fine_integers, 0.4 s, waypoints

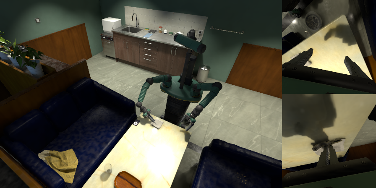R 602 -112 735, -1 77 -64, -100 -1 0, 7. L 555 237 827, 30 -30 -91, 71 70 0, 110. Base. Camera 1658 348 2131, -65 -39 -65, -52 85 0
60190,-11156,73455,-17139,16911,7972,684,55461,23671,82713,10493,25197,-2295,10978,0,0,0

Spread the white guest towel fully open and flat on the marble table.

60153,-11128,73516,-17145,16932,7952,3191,55459,23680,82709,10492,25194,-2302,10978,-9,-8,0
